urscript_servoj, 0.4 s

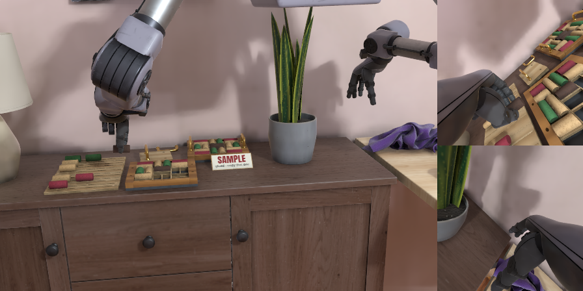R joints -37 28 137 9 -61 23, 301 -328 185, 0 1 -100, 100 0 0, 96, tips 15 -12 123, 26 105 124, 5 106 125, -16 106 122, -40 102 103. L joints -34 36 112 19 -28 8, 348 412 103, 18 6 -98, -96 20 -17, 16, tips 15 -31 124, 22 -63 125, 5 -62 126, -12 -42 57, -28 -39 51. Torso joints 599. Base. Camera -1003 505 499, 92 -26 -29, -28 -96 -3
servoj([-0.6456, 0.4908, 2.3920, 0.1594, -1.0665, 0.4045]) # right
rq_move(0) # right
set_thumb([0.015, -0.012, 0.123]) # right
set_index([0.026, 0.105, 0.124]) # right
set_middle([0.005, 0.106, 0.125]) # right
set_ring([-0.016, 0.106, 0.122]) # right
set_little([-0.040, 0.102, 0.103]) # right
servoj([-0.5926, 0.6367, 1.9502, 0.3293, -0.4898, 0.1397]) # left
rq_move(212) # left
set_thumb([0.015, -0.031, 0.124]) # left
set_index([0.022, -0.063, 0.125]) # left
set_middle([0.005, -0.062, 0.126]) # left
set_ring([-0.012, -0.042, 0.057]) # left
set_little([-0.028, -0.039, 0.051]) # left
set_torso([0.599])
set_base([0.000, 0.000, 0.0000])

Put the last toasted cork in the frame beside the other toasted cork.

servoj([-0.6448, 0.4890, 2.3919, 0.1600, -1.0664, 0.4030]) # right
servoj([-0.6382, 0.2552, 1.9700, 0.1678, -0.4108, -0.1330]) # left
rq_move(251) # left
set_thumb([0.016, -0.043, 0.121]) # left
set_index([0.022, -0.059, 0.123]) # left
set_middle([0.005, -0.054, 0.123]) # left
set_ring([-0.012, -0.043, 0.056]) # left
set_little([-0.027, -0.040, 0.051]) # left
